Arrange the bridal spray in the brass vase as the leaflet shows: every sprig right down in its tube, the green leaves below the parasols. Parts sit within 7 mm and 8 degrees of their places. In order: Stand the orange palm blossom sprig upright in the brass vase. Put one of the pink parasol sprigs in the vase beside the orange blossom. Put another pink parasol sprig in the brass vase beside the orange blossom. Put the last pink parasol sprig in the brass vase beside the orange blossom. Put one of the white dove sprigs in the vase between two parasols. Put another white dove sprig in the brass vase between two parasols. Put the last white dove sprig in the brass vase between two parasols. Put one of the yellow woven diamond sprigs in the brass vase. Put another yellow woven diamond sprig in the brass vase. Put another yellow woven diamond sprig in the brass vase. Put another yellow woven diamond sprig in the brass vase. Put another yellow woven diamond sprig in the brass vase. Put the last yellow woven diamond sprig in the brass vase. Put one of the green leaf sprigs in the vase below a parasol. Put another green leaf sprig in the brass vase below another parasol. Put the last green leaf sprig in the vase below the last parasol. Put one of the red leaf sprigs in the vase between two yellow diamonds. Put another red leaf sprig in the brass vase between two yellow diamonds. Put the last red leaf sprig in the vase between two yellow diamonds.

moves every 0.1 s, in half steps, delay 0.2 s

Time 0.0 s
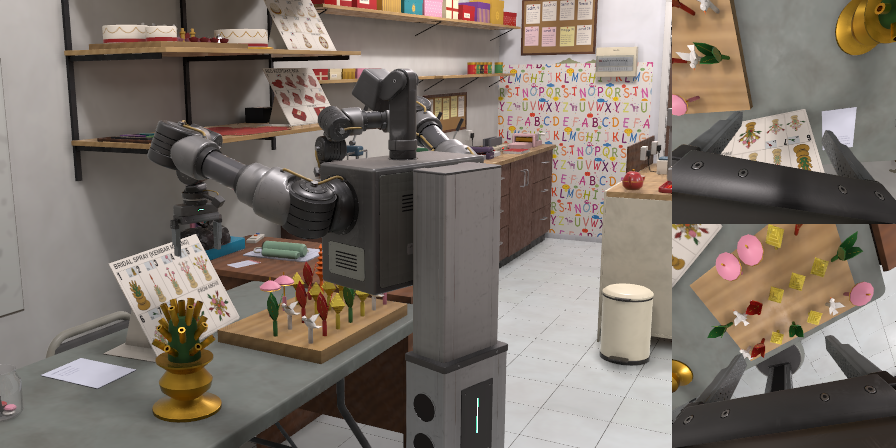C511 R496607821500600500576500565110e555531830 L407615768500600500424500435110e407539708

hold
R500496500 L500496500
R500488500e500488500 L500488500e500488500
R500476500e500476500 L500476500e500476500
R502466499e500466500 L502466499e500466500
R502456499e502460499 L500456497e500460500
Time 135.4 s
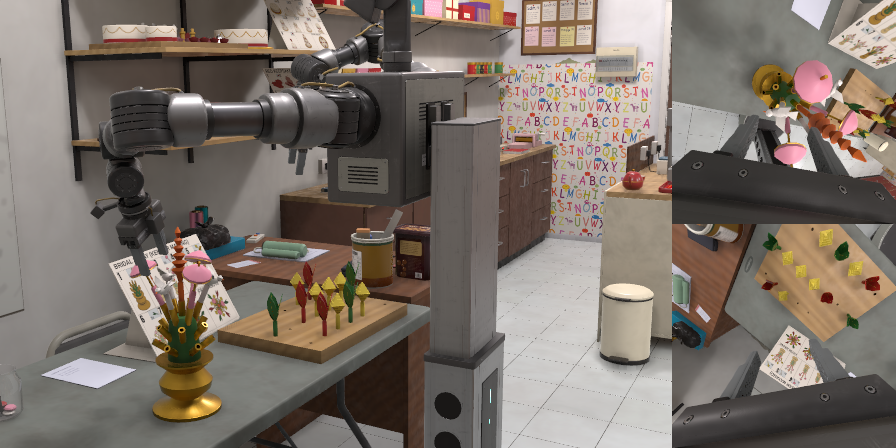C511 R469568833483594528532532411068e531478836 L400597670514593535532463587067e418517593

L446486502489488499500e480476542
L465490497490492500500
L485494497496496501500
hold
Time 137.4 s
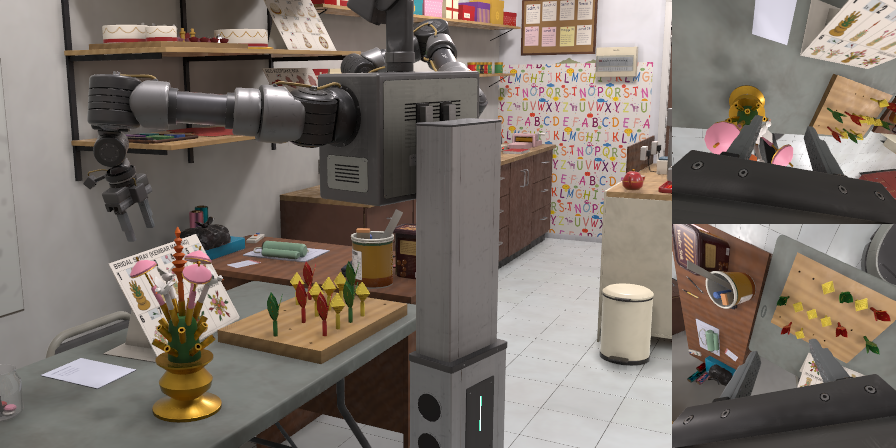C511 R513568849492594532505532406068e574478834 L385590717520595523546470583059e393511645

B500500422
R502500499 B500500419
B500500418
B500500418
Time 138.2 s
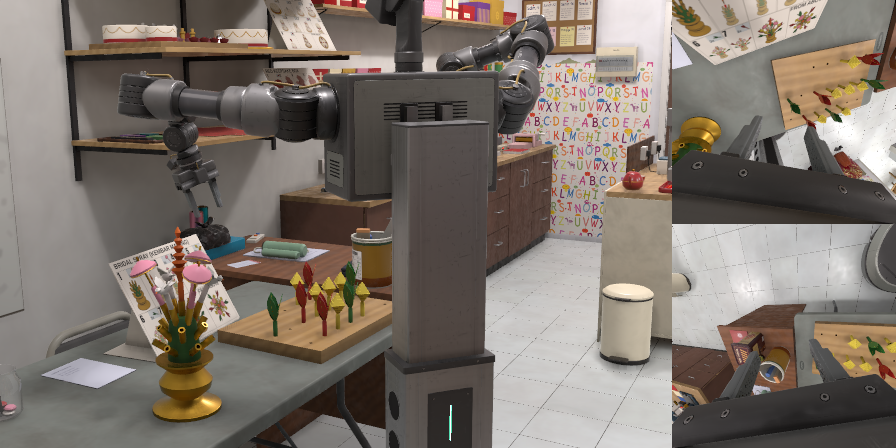C511 R591568845507594532460532414068e638478804 L416591790528595511580470552059e389511722

B500500426
B500500431
B500500438
B500500442
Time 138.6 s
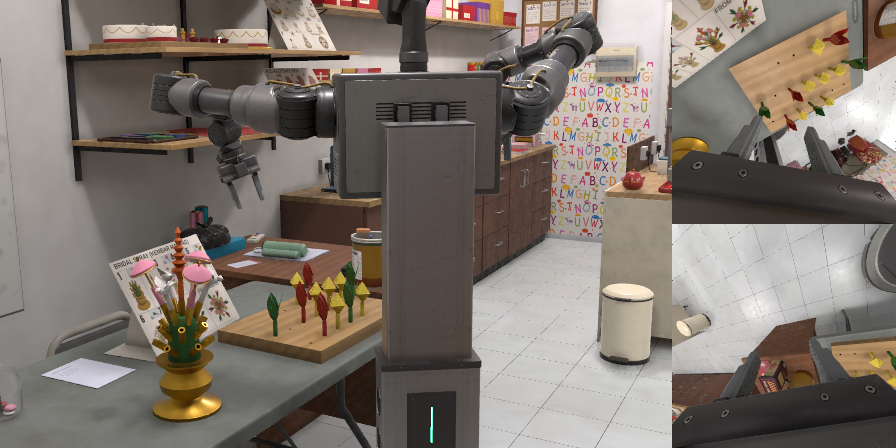C511 R625568830515594529442532426068e661478779 L442591817530595504590470532059e400511758

L496500498 B500500448
R497498500 B500500456
B500500461
B500500468
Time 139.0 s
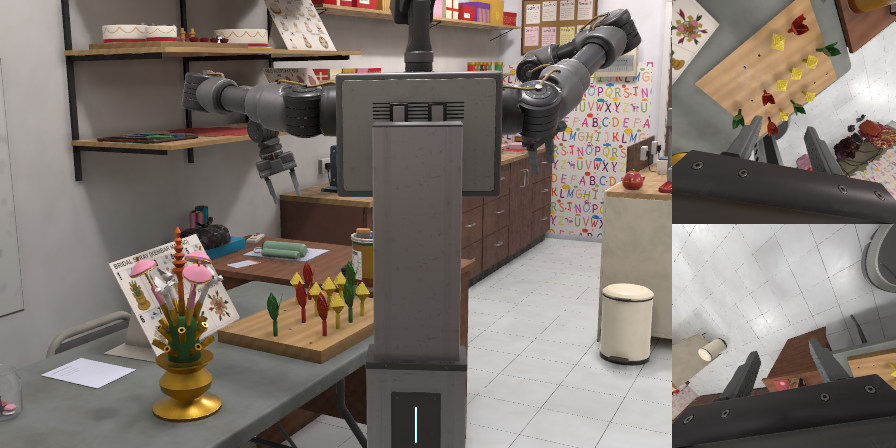C511 R649568814519594526429532437068e675478757 L466590833530595498594470515059e414511783

B500500475
R498500501 L497500500 B500500484
R496500501 L496500498 B500500492
hold
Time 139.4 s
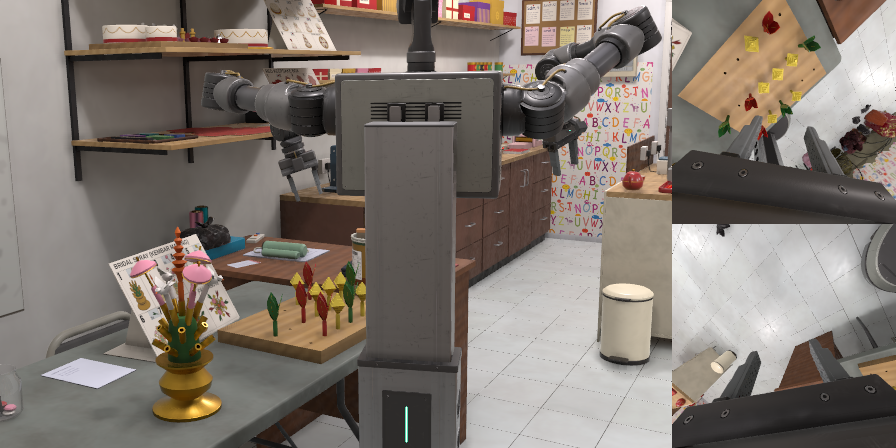C511 R661568803522594524423532445068e681478744 L481590840530595495595470506059e424511795

hold
hold
hold
hold
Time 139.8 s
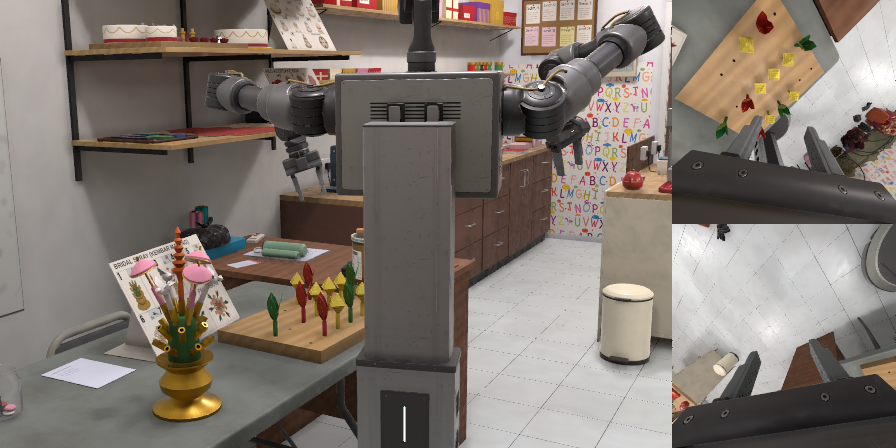C511 R661568801523594524422532446068e681478742 L482591841530595495595470504059e425511797

L505522506501496504500
L510548515500494510500
L516576523498490514500
L521594527499488518500
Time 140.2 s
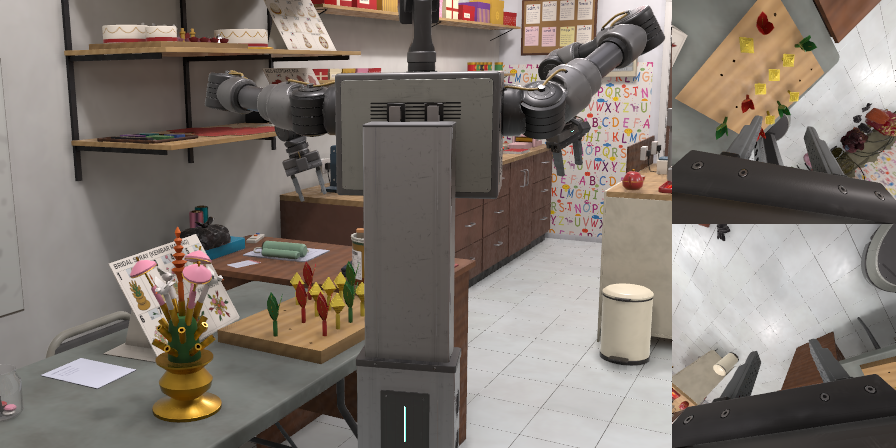C511 R662568801523594524422532446068e681478742 L483592842529596496596471505059e426512797

L526604523501488520500
L529604518502488522500
L527602509503488520500
L524604504505490519500e569550532
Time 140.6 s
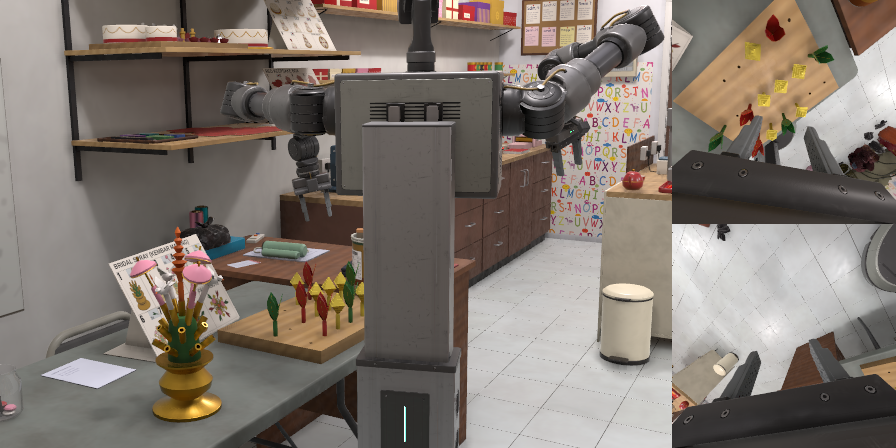C511 R661568802523594524422532446068e681478742 L487611846517598496598483513059e437519806

L517596502505492516500e559552522
L511582501504494512500e548548515
L507566499502496509500
L503546500
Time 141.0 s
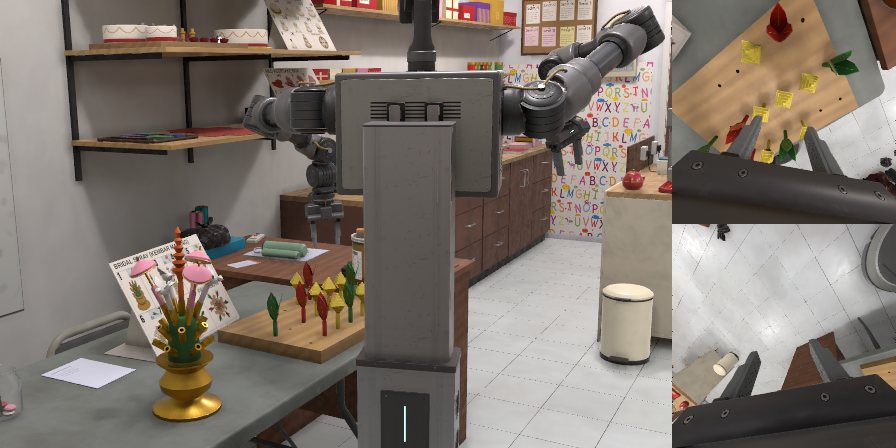C511 R662568801523594524422532446068e681478742 L492632848504600499598496520059e451530812

L502524499501498502500
L499508498
hold
hold
